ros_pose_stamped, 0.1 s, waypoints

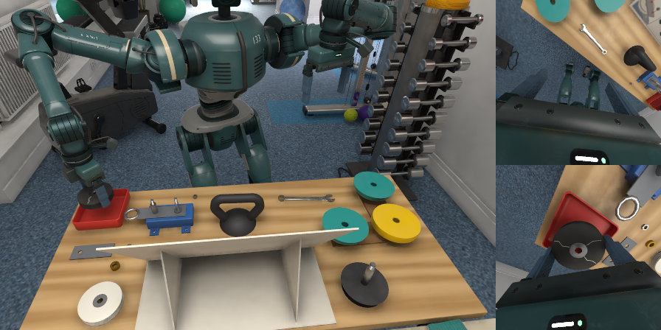R 226 -506 77, 1 0 -100, 93 37 1, 90. L 404 103 311, 0 0 -100, 0 -100 0, 110. Base. Camera 935 -423 655, -68 38 -63, 49 87 0
right_pose: {position: {x: 0.2263, y: -0.5056, z: 0.0774}, orientation: {x: 0.562, y: 0.827, z: 0.004, w: 0.005}}
right_gripper: {position: 0.0895}
left_pose: {position: {x: 0.4039, y: 0.1032, z: 0.3113}, orientation: {x: -1.000, y: -0.001, z: 0.000, w: 0.000}}
left_gripper: {position: 0.1100}
base: {forward: 0.0000, left: 0.0000, turn_left: 0.000}

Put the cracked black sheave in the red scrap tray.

right_pose: {position: {x: 0.2257, y: -0.5026, z: 0.0529}, orientation: {x: 0.562, y: 0.827, z: 0.004, w: 0.005}}
right_gripper: {position: 0.0796}
left_pose: {position: {x: 0.4042, y: 0.1033, z: 0.3112}, orientation: {x: -1.000, y: -0.001, z: 0.000, w: 0.000}}
base: {forward: -0.0001, left: 0.0001, turn_left: 0.000}
